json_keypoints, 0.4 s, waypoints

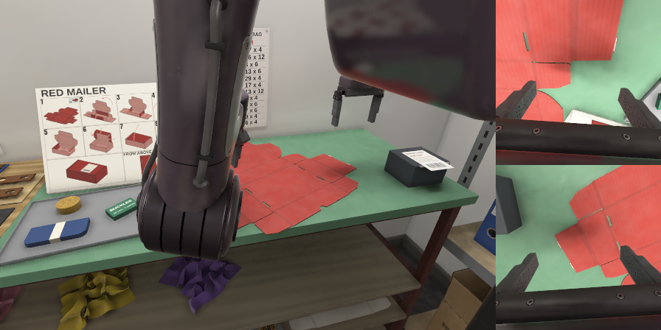R 489 -196 183, 0 1 -100, -3 100 1, 110. L 467 210 94, 19 11 -98, -34 94 4, 110. Base. Camera -144 271 434, 85 -21 -48, -24 -97 0
{"right": {"points": [489.2, -197.4, 303.5, 491.1, -261.1, 182.8, 486.5, -131.1, 184.2]}, "left": {"points": [444.4, 196.6, 210.7, 444.6, 271.3, 96.5, 489.4, 149.4, 90.9]}, "base": [0.0, 0.0, 0.000]}

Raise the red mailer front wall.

{"right": {"points": [489.3, -197.5, 303.6, 491.2, -261.1, 182.9, 486.7, -131.2, 184.3]}, "left": {"points": [430.6, 193.6, 205.8, 431.4, 270.1, 92.8, 482.3, 150.6, 87.0]}, "base": [0.4, 0.1, 0.000]}
